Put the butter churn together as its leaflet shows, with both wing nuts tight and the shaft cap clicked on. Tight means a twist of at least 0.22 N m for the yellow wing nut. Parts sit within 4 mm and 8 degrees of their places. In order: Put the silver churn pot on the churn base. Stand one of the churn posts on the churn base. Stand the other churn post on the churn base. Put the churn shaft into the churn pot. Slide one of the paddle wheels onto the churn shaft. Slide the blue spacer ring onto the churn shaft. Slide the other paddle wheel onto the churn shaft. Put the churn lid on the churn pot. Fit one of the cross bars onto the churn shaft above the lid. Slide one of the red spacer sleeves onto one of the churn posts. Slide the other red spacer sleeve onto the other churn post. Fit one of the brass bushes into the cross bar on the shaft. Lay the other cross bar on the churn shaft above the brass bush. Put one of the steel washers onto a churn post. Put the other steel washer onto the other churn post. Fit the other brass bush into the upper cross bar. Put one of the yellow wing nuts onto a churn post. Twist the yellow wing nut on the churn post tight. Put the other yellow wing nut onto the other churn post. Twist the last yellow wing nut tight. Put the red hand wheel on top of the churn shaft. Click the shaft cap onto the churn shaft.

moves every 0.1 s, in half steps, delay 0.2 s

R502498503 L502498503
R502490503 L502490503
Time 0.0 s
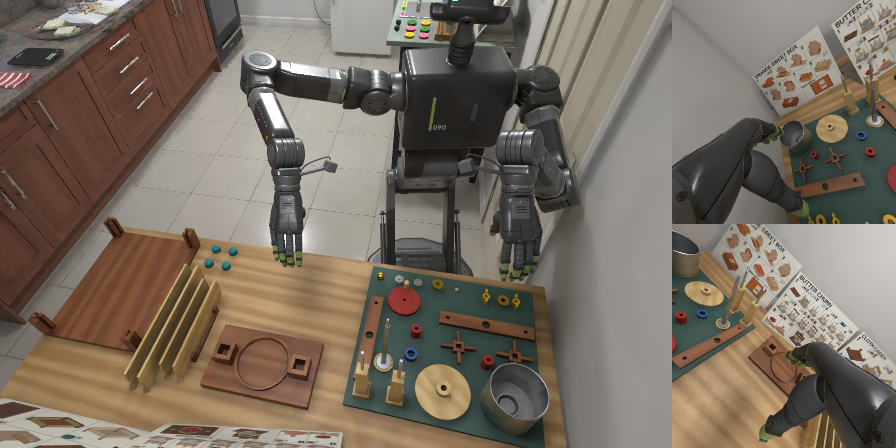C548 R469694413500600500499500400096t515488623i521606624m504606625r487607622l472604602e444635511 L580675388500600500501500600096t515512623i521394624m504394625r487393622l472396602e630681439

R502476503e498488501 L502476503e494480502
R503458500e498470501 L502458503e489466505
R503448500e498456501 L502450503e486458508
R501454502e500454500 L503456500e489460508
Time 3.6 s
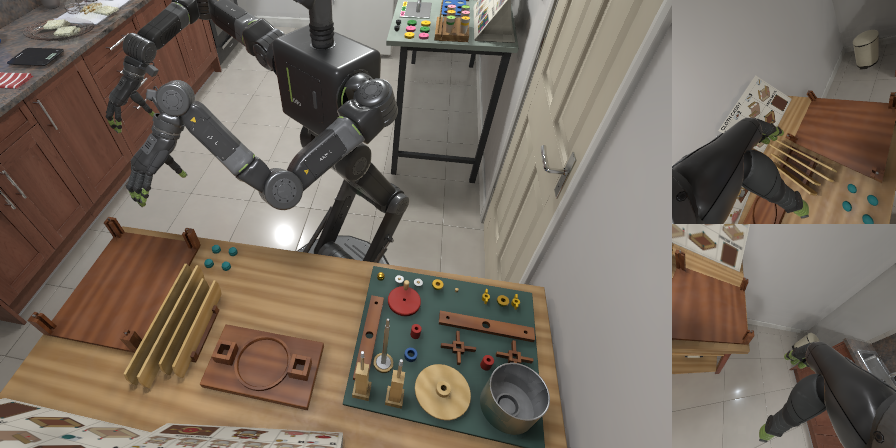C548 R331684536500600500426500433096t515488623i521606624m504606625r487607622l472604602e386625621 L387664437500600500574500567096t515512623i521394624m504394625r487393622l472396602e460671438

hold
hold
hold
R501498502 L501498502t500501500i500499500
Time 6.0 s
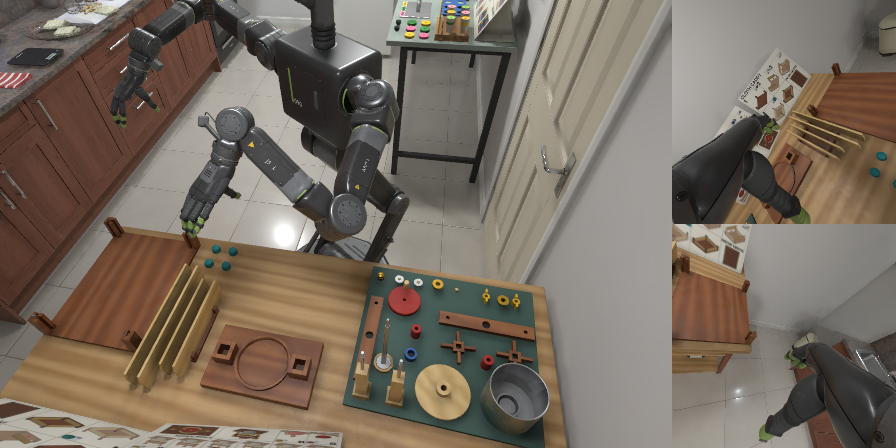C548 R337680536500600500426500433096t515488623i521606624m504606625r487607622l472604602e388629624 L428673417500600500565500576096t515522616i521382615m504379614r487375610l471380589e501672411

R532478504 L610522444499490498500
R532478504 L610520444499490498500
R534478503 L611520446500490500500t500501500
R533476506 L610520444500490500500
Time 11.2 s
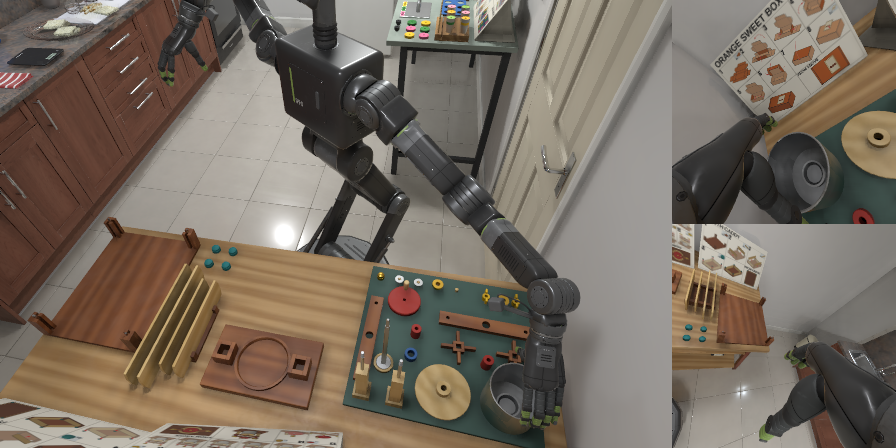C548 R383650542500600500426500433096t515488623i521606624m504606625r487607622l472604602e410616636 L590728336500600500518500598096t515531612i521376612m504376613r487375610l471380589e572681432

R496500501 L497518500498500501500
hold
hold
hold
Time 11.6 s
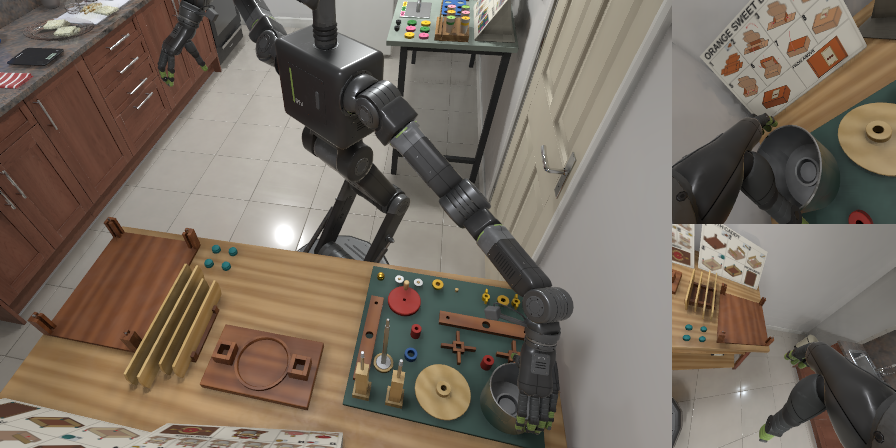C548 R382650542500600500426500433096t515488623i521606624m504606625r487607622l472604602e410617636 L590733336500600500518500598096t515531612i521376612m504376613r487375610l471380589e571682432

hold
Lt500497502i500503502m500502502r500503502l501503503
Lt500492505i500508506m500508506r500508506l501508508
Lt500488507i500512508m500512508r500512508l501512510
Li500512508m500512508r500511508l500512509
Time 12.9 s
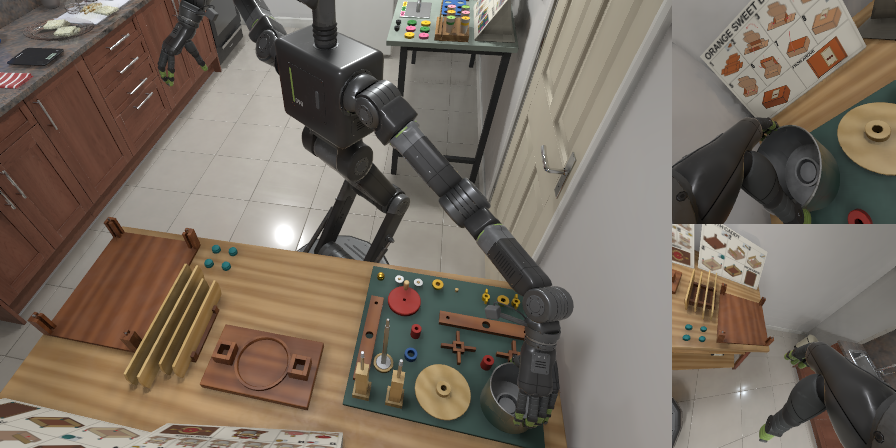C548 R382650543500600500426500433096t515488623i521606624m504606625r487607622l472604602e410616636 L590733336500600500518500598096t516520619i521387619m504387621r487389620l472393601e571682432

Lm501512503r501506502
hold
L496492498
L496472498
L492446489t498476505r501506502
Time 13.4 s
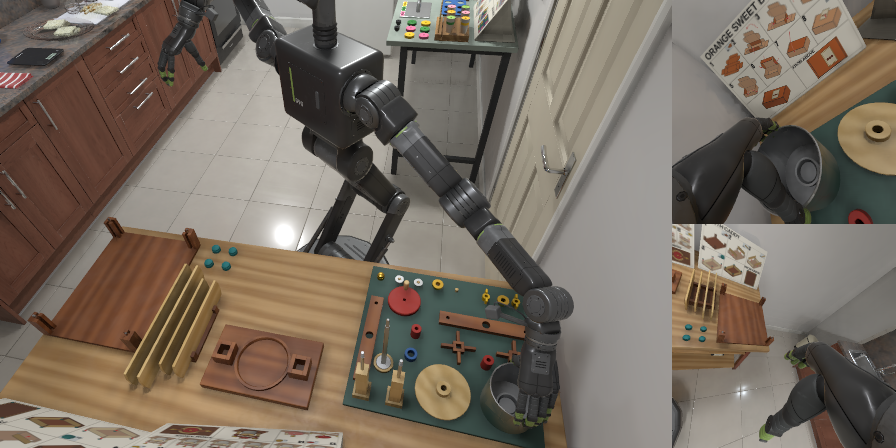C548 R382650543500600500426500433096t515488623i521606624m504606625r487607622l472604602e410616636 L590732336500600500518500598096t516519619i521387620m504388622r487391621l472396602e571682432

L486420473
L469406460500504500500t496477505i499520506r501507502
L451404451500506500500
L435406453500506500500
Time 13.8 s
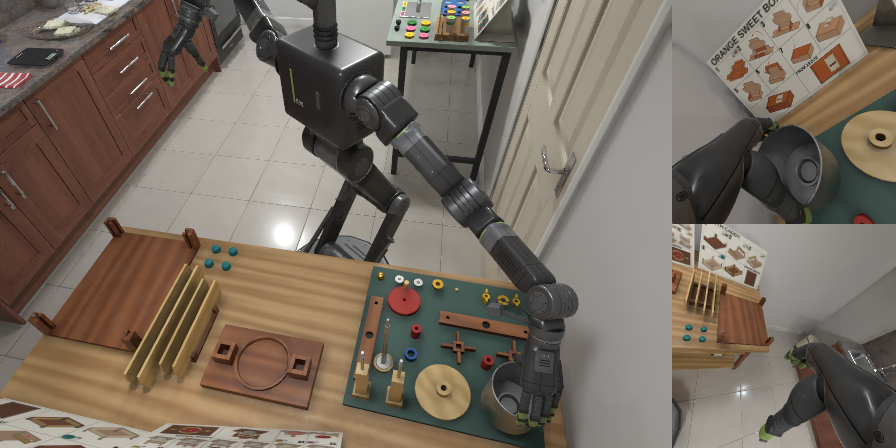C548 R383650542500600500426500433096t515488623i521606624m504606625r487607622l472604602e410617636 L588721332499600500519500598096t516519619i522387620m504388622r487391621l472396602e571676428

L423410464499506498500
L415410480499506498500
L411410492498506501500e501480494
L410410500498506501500t496477505r501507502
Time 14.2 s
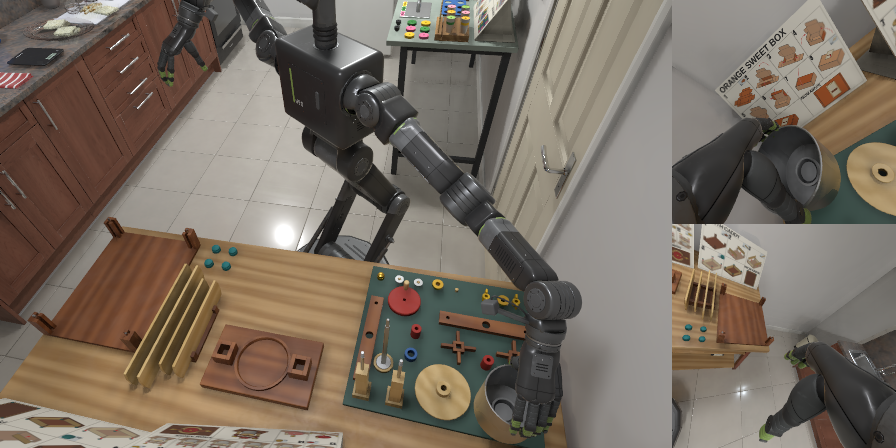C548 R382650542500600500426500433096t515488623i521606624m504606625r487607622l472604602e410617636 L576706325500600500523500597096t516520619i522387620m504388622r487391621l472396602e568668422

L409412506500506500500
L408410512500506500500
L408412516501506502500
L409416518500506503500
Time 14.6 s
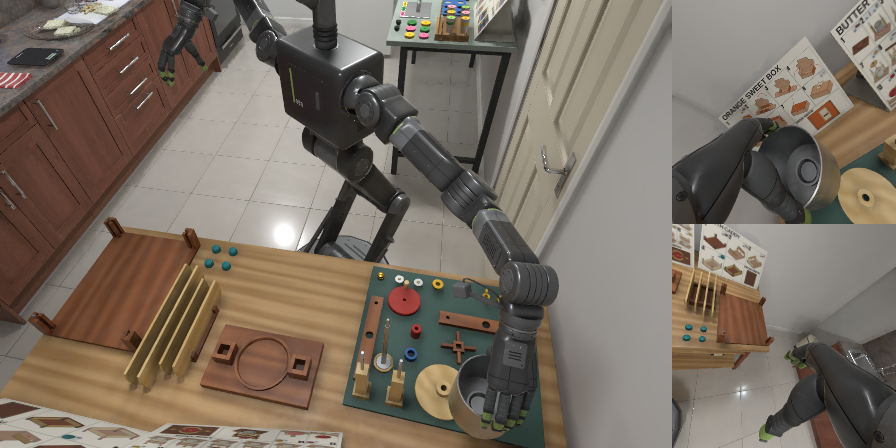C548 R383650542500600500426500433096t515488623i521606624m504606625r487607622l472604602e410617636 L559690325501600500527500596096t515520619i522387620m504388622r487391621l472396602e568663421

L413422520498506501500t496478505
L409440523500508500500
L401464526500508500500
L390484531501508502500
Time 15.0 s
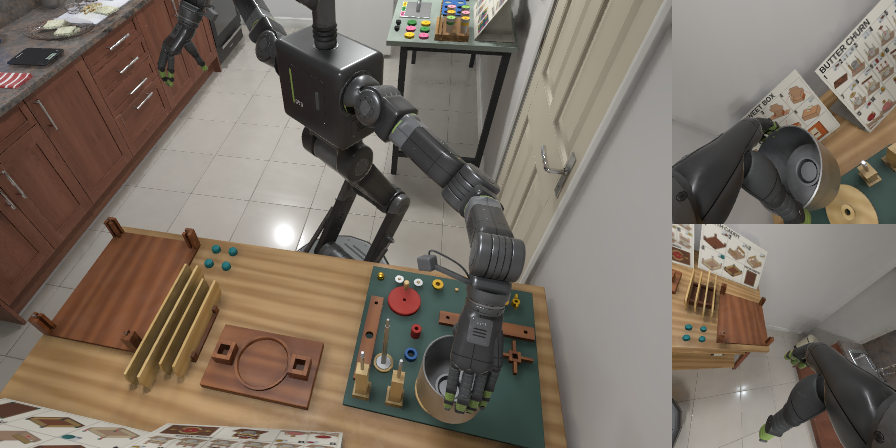C548 R382650542500600500426500433096t515488623i521606624m504606625r487607622l472604602e410617636 L542675328500600500530500595096t515520619i522387620m504388622r487391621l472396602e567657419

L382494534501508502500
L382496537500510500500
L381496540498510501500
L382494542498508501500
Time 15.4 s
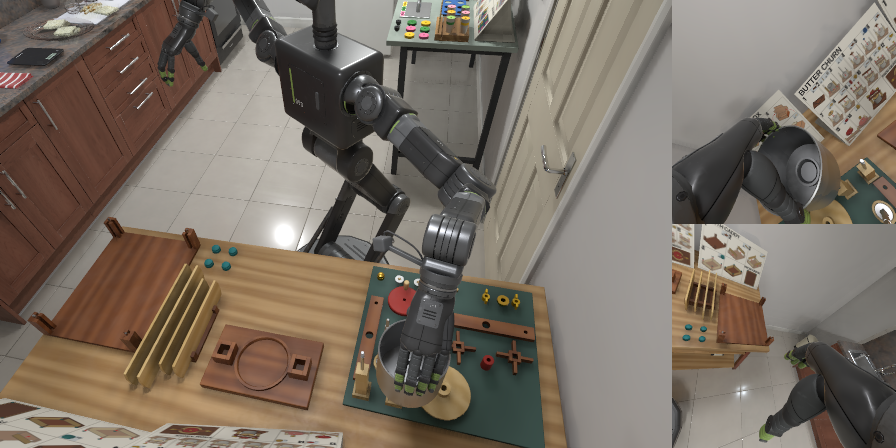C548 R382650542500600500426500433096t515488623i521606624m504606625r487607622l472604602e410617636 L521672334500600500535500593096t515520619i522387620m504388622r487391621l472396602e562660416

L384494543501508502500t496479504m501512502r502508502
L386496544501508502500
L390500541500508500500
L400514539500508500500
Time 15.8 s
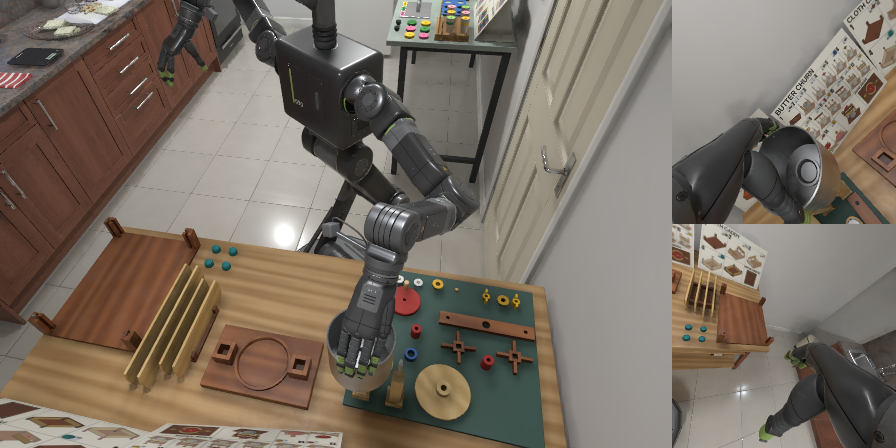C548 R382650542500600500426500433096t515488623i521606624m504606625r487607622l472604602e410617636 L496672343500600500542500591096t515520619i522387620m505388622r488391621l472396602e552665412

L409536538500508500500
L415558536500508500500
L419572535500506500500
L419576535500506500500
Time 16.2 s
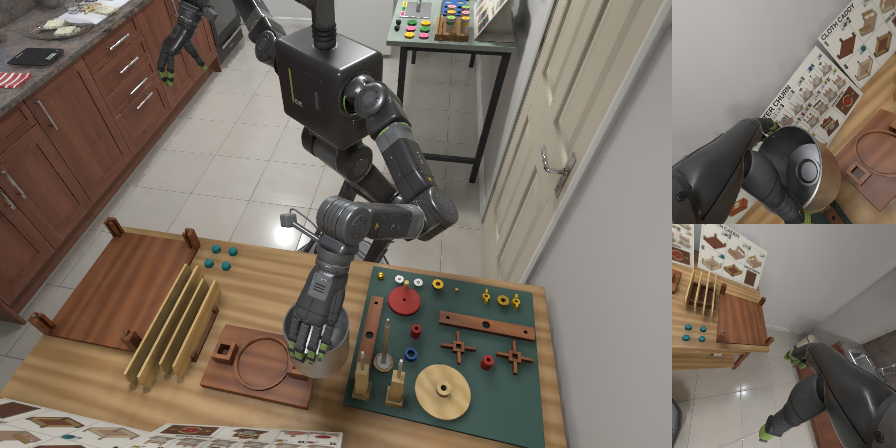C548 R382650542500600500426500433096t515488623i521606624m504606625r487607622l472604602e410617636 L479678349500600500546500589096t515520619i522387620m505388622r488391621l472396602e543671411

L418578536500506500500
L418578536500508500500
L418578536
L421578537500506500500
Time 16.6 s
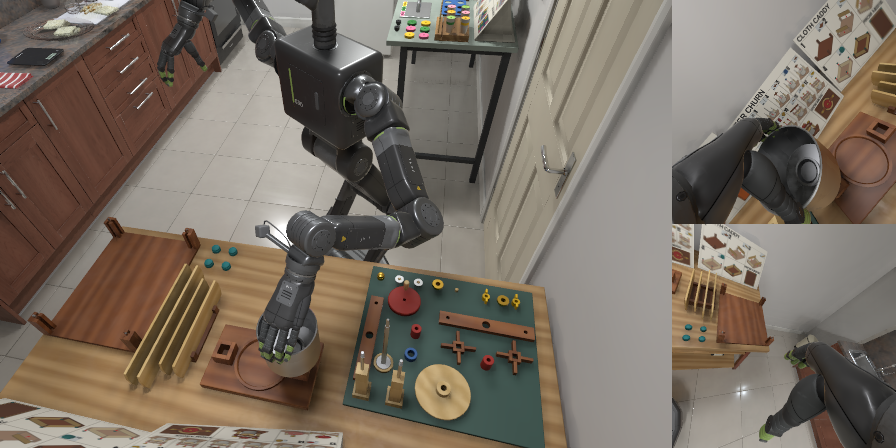C548 R382650542500600500426500433096t515488623i521606624m504606625r487607622l472604602e410617636 L463694355500600500549500587096t515520619i522387620m505388622r488391621l472396602e536680412

L421576537498506501500t496481504i497520505m500513502r502509502
L432576531498506501500
L449578524
L473572514500502500500
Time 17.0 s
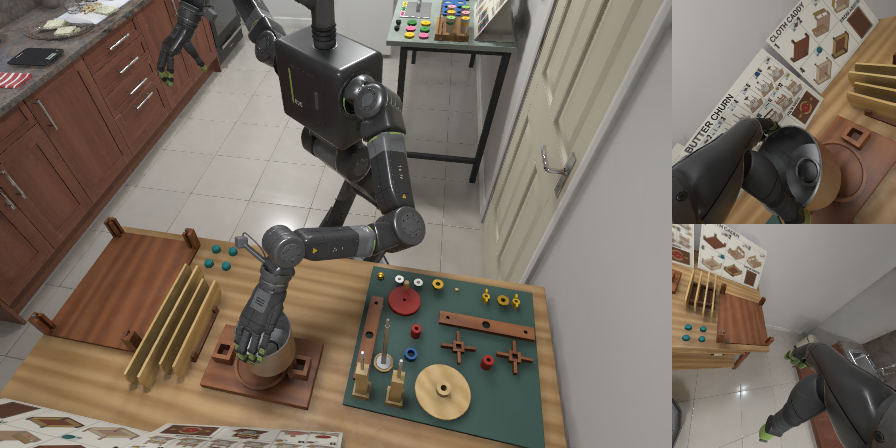C548 R382650542500600500426500433096t515488623i521606624m504606625r487607622l472604602e410617636 L448710362500600500553500585096t515520619i522387620m504388622r488391621l472396602e527688415

L490558507
L498538501
L500516500
hold
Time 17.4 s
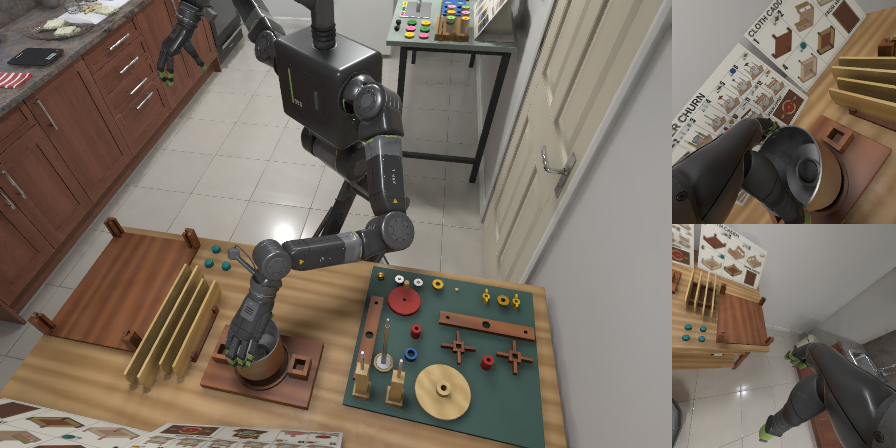C548 R382650542500600500426500433096t515488623i521606624m504606625r487607622l472604602e410617636 L442724365500600500554500584096t515520619i521388620m504388622r488392621l472396602e525693419

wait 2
Lt496482504
L501494502
L504494502
hold
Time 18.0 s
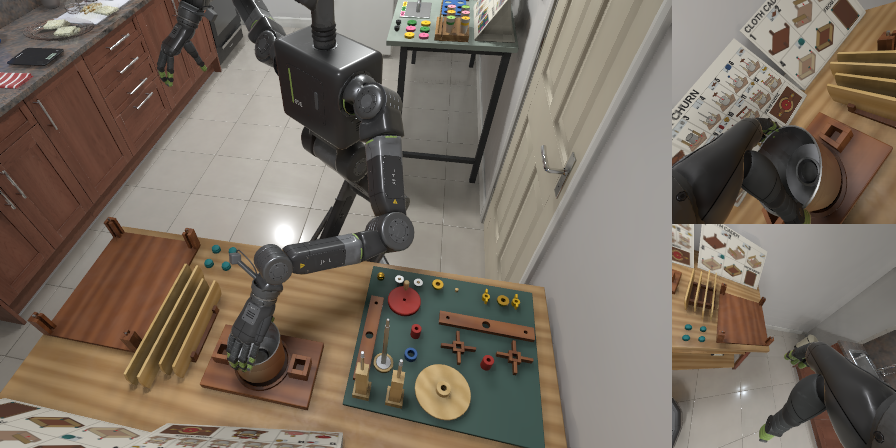C548 R382650542500600500426500433096t515488623i521606624m504606625r487607622l472604602e410617636 L442725365500600500554500584096t515520619i521388620m504388622r488392621l472396602e525693419

L503494500
hold
hold
L500496500
L500500497
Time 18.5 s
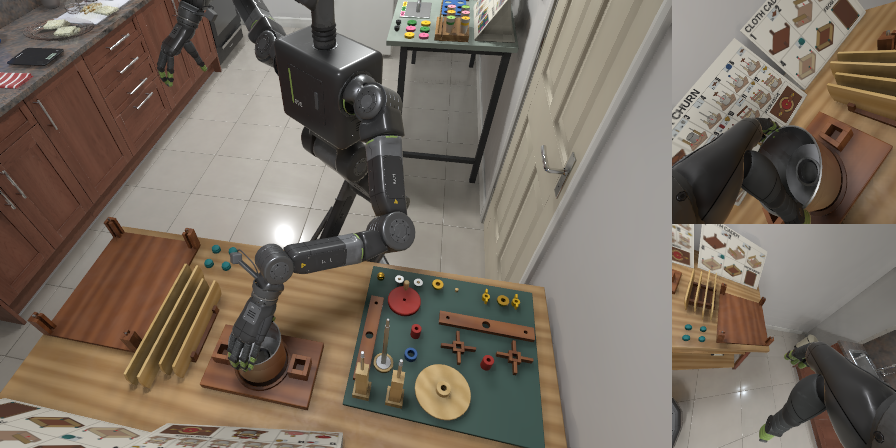C548 R382650542500600500426500433096t515488623i521606624m504606625r487607622l472604602e410617636 L443725365500600500554500584096t515520619i521388620m504388622r488392621l472396602e526693419

L500504497502500499500
L500508497
L500508500
L500508500
L501508502
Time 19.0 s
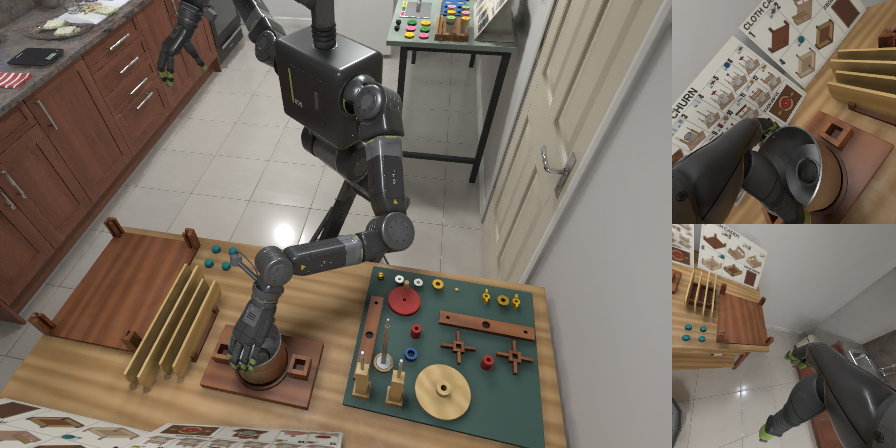C548 R382650542500600500426500433096t515488623i521606624m504606625r487607622l472604602e410617636 L443727364500600501554499584096t515520619i521388620m504388622r488392621l472396602e525693419

L500508500
L500504500t497483504m500513503
L500500500
hold
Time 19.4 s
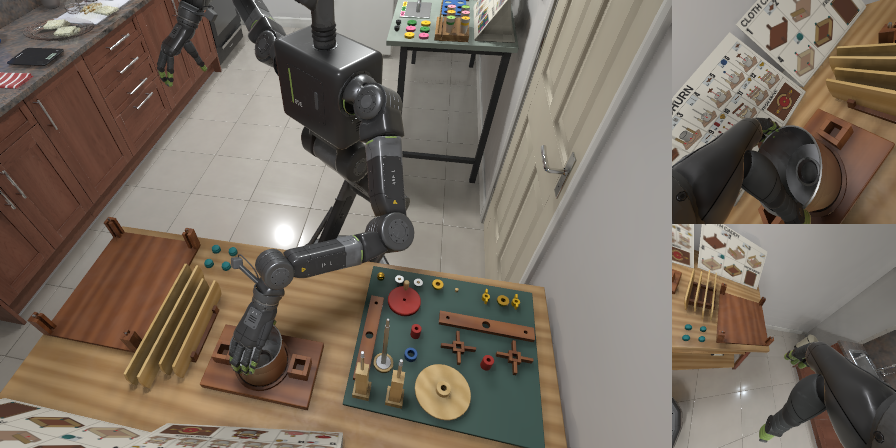C548 R382650542500600500426500433096t515488623i521606624m504606625r487607622l472604602e410617636 L443729364500600501554499584096t515520619i521388620m504388622r488392621l472396602e525694419

hold
Lt499490503i499509503m500507501r501504501
L500496500t500499500i500500501m500501500r500500501
Lt500501499i500499499m500499499r500499499l500499499
Lt499502499i500500499m500499499r500499499l500498499
L500496500t499502498i500499498m500498498r500498498l500496498
L500494500t499502498i500498498m500497498r500497498
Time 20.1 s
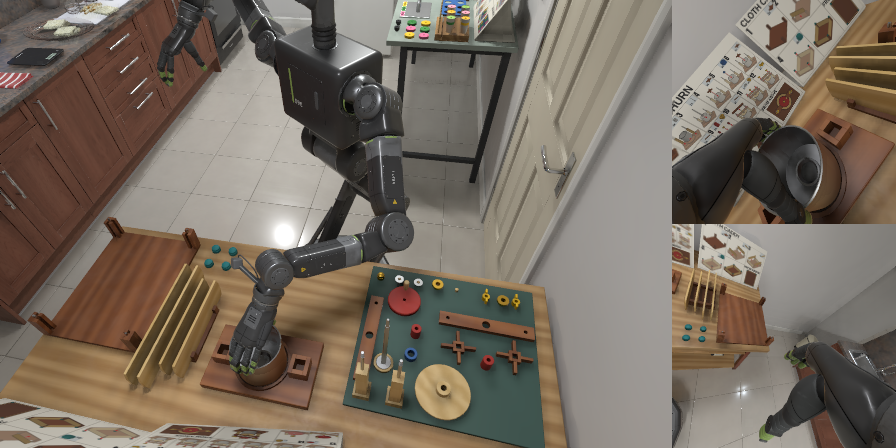C548 R382650542500600500426500433096t515488623i521606624m504606625r487607622l472604602e410617636 L443729364500600500554499584096t516523618i522386619m504387622r487391620l472397603e525694419

L500488500t499507495i499491494m500491494r500490493l500488491
L500482500t497507495i499490493m500490493r500486490l500488491e503488493
L500470500t500506496i499494496
L500462500r500494496l499495495
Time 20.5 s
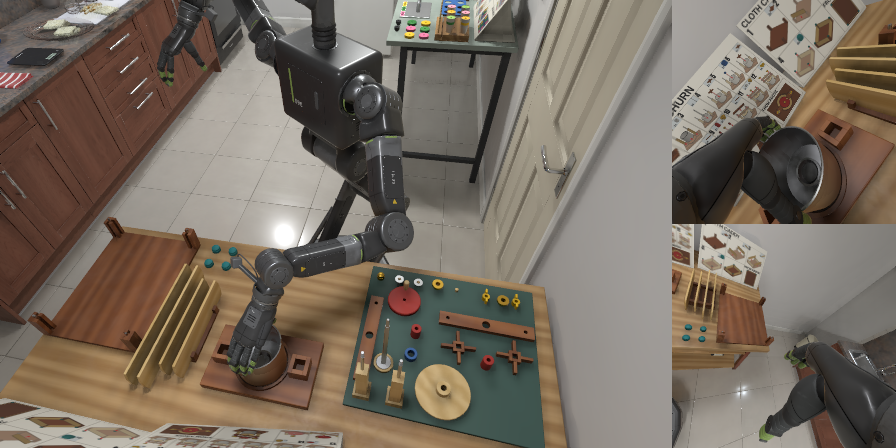C548 R382650543500600500426500433096t515488623i521606624m504606625r487607622l472604602e410617636 L443728364500600500554499584096t515527615i521380615m504381618r487384616l472389598e525693419

L500464500l499496496
L502472499t501500500
L502484499
hold
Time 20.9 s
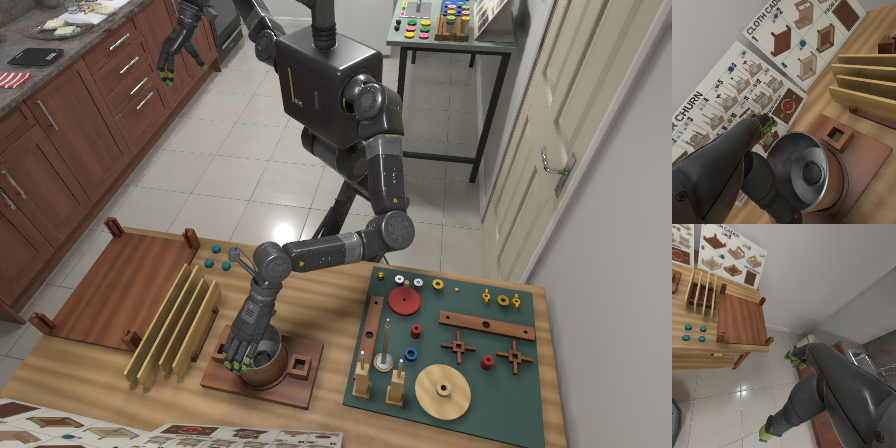C548 R382650543500600500426500433096t515488623i521606624m504606625r487607622l472604602e410617636 L442721364500600500554499584096t515531612i521377612m504375614r487375610l471381590e525691417

L500498500
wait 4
L500500500
L500502500
hold
hold
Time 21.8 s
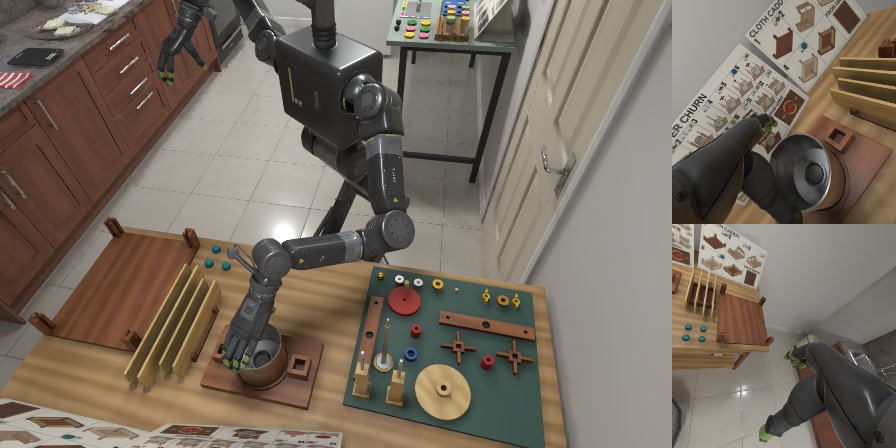C548 R382650543500600500426500433096t515488623i521606624m504606625r487607622l472604602e410617636 L443720364500600500554499584096t515531612i521377613m504375614r487375610l471380589e525690417

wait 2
Lt500498502i501502502m500501501r500502501
Lt501493505i502507506m501505504r500524507l500508507
Lt501487508i502513510m502512508r501564497l503538517
Lt499484509i502515509m502514509r502576471l506571501
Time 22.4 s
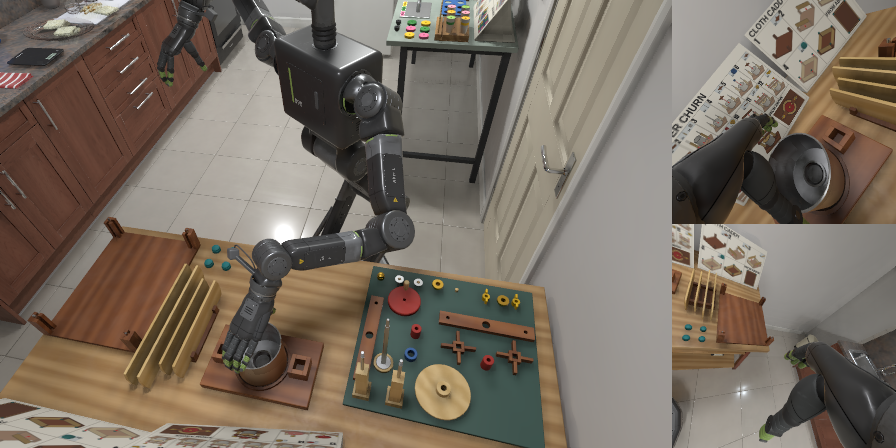C548 R382650543500600500426500433096t515488623i521606624m504606625r487607622l472604602e410617636 L443720364500600500554499584096t516527615i522380616m504378616r487390615l471385594e525691417

Lt500488506i501512506m501513507r502556454l507571469
Lm501508504r502523463l506541455
Lt500497501l502511469
Ll500500488
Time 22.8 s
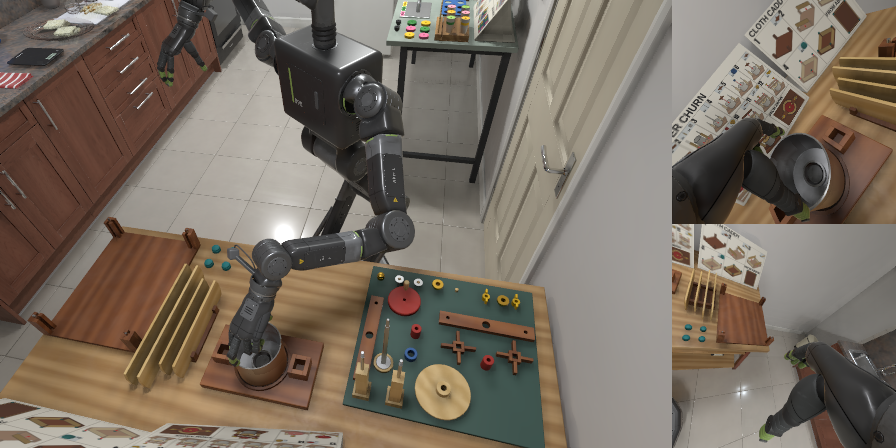C548 R382650543500600500426500433096t515488623i521606624m504606625r487607622l472604602e410617636 L443720364500600500554499584096t516513623i523397625m506392624r489459574l478461572e525691417

Lr500500498l500499497
Lr500500498l500500498
Lr500500498
L503492498t500491501i500503500m500505500r500500497
L512480496501498502500t500485501i500508500m500511500
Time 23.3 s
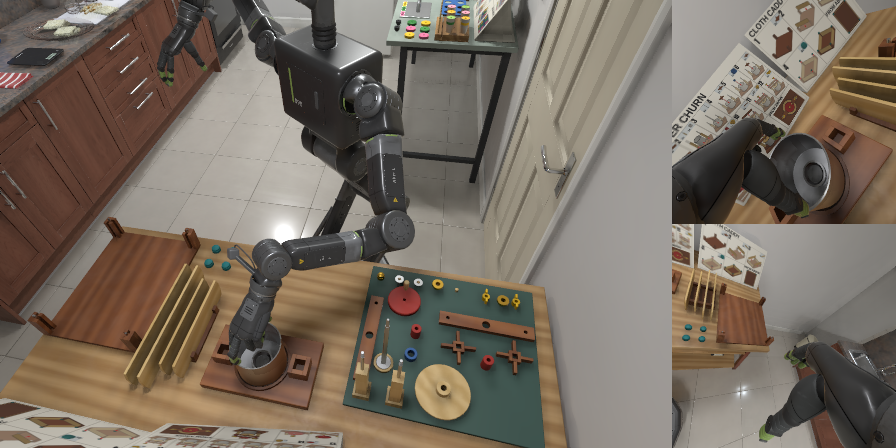C548 R382650543500600500426500433096t515488623i521606624m504606625r487607622l472604602e410617636 L443720364500600500554499584096t515512623i523397625m507394625r490460569l478461560e525691417

L532466490503496505500t500484501i501509499m500513500
L562460483506494508500t500487500m500513500
L586458476506492513500t500487500i500507499m500513500
L600456471509490516500t500493500i500511500m500512500
